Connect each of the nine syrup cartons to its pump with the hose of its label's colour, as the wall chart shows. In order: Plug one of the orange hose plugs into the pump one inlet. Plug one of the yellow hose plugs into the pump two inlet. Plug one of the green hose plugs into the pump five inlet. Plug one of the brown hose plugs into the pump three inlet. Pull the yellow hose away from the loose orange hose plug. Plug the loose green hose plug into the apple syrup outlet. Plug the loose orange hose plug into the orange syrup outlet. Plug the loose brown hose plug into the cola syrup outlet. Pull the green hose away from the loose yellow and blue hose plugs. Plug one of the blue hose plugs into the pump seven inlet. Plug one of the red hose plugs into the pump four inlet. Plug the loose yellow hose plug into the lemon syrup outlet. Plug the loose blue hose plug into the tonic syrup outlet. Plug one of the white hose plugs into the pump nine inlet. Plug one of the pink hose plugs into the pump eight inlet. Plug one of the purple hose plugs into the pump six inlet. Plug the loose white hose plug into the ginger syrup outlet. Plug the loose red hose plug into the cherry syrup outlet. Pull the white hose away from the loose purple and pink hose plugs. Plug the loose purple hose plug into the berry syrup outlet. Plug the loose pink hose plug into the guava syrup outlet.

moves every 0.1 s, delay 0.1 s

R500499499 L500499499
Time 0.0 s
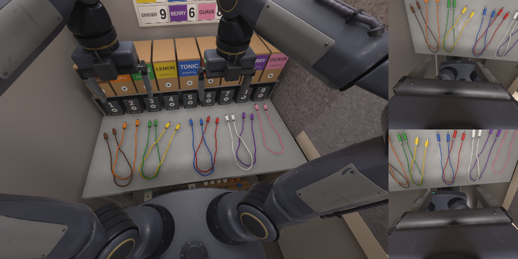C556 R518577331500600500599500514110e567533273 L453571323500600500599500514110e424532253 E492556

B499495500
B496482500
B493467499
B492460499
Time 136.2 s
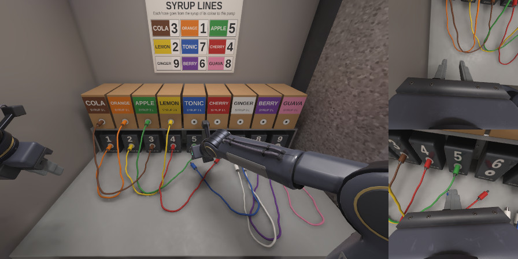C531 R503608376476572565594500534000e560543277 L402578323500590543600500499030e407553225 E500531

R494533494496488499500
R494529497497490499500
R494523501498494499500
R495516505
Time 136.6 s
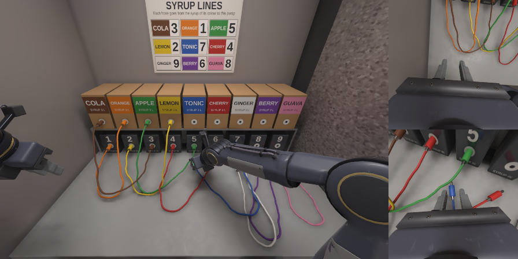C531 R500621374468576557587500549030e562546284 L402578322500590543600500499030e407553225 E500531

R496509505500499500500
R498506504
hold
hold
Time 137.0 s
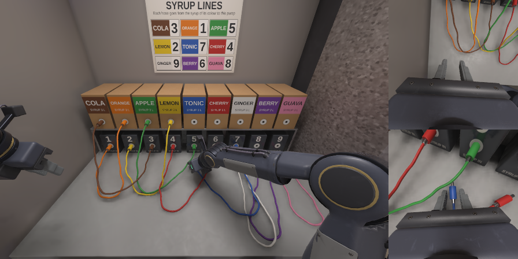C531 R498627377466577555585500553030e560548288 L402578322500590543600500499030e407553225 E500531

R500499499500500500470
hold
hold
hold
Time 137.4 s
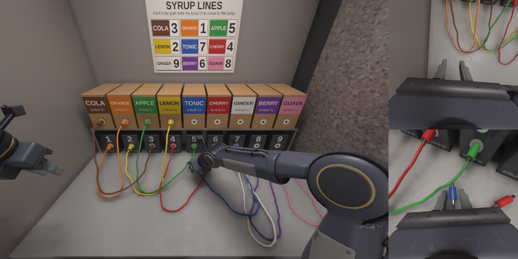C531 R498628377466577555585500553023e560548289 L402578322500590543600500499030e407553225 E500531

hold
hold
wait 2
R503495496
R505489492
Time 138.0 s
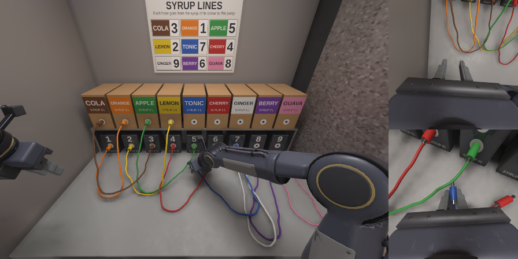C531 R498628377466577554585500553016e560548289 L402578322500590543600500499030e407553225 E500531

R508480488500501500500
R509473488500503500500
R507466495500507500500
R503463505500511500500
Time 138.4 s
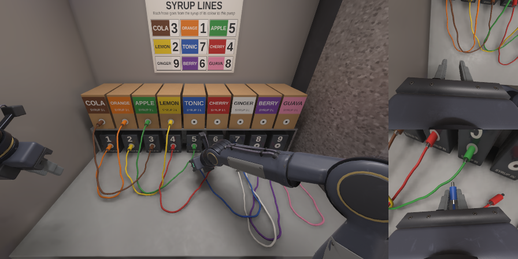C531 R500621373467577555586500551016e563546283 L402578322500590543600500499030e407553224 E500531

R500462513500515500500
R498460518501517500500
R497459520501518500500
R497460520501518500500
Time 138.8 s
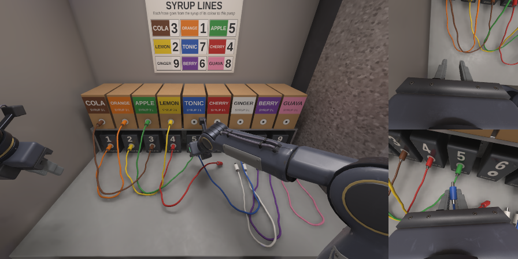C531 R501605378479577561594500533016e558544280 L402578323500590543600500499030e407553225 E500531

R497461520501518500500
R497464520501517500500
R498470519501513500500
R499477518501509500500
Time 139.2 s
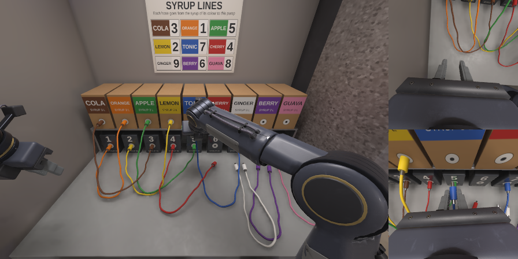C531 R499589387495576564600500508016e547545285 L402578322500590543600500499030e407553225 E500531

R500486514
R500494509
R501498504500500500500
hold
